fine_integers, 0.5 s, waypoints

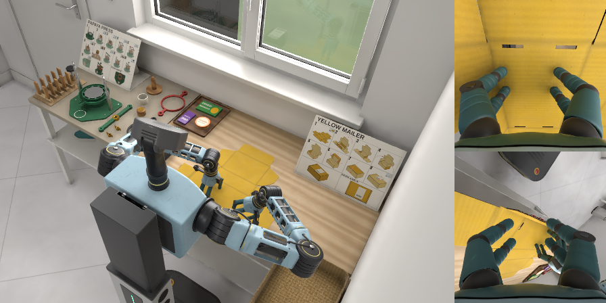R 340 -157 102, -4 49 -87, -58 70 42, 49, tips 18 -33 131, 19 33 131, -19 33 131, -19 -33 131. L 413 49 17, 0 0 -100, 100 0 0, 70, tips 19 43 131, 19 -43 131, -19 -43 131, -19 43 131. Base. Camera -531 -607 1492, 59 36 -72, 55 -84 3
33989,-15682,10175,-8985,27900,7423,4942,1839,-3303,13113,1857,3260,13084,-1857,3347,13117,-1857,-3312,13106,41287,4853,1696,22174,22219,-49,7042,1850,4348,13102,1857,-4314,13104,-1857,-4295,13138,-1857,4273,13128,0,0,0

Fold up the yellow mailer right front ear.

34414,-17096,7293,-3853,28502,11220,4990,1843,-3315,13115,1857,3265,13078,-1857,3354,13079,-1857,-3342,13083,41252,4855,985,22215,22251,4,6960,1804,4352,13124,1857,-4228,13120,-1857,-4430,13193,-1857,4397,13187,-5,-6,-3
